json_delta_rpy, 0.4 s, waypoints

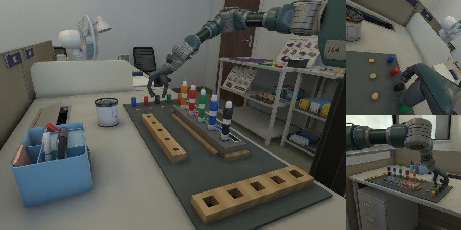R 543 -449 54, 0 0 -100, 72 -69 0, 36, tips 15 21 124, 24 72 126, 6 72 125, -10 40 66, -21 39 59. Base. Camera 840 393 304, -38 -85 -36, -92 40 3

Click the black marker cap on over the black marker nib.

{"arm": {"position": {"x": 0.9, "y": 0.2, "z": -10.0}, "rotation": {"roll": 0.3, "pitch": -0.4, "yaw": -0.5}, "thumb": {"thumb_x": 0.2, "thumb_y": 0.1, "thumb_z": 0.0}, "index": {"index_x": 0.0, "index_y": -0.1, "index_z": 0.0}, "middle": {"middle_x": -0.3, "middle_y": 0.4, "middle_z": 0.1}, "ring": {"ring_x": -0.1, "ring_y": 0.1, "ring_z": -0.6}, "little": {"little_x": 0.2, "little_y": 0.4, "little_z": -0.1}}, "base": {"forward": -0.1, "left": -0.1, "turn_left": 0.0}}
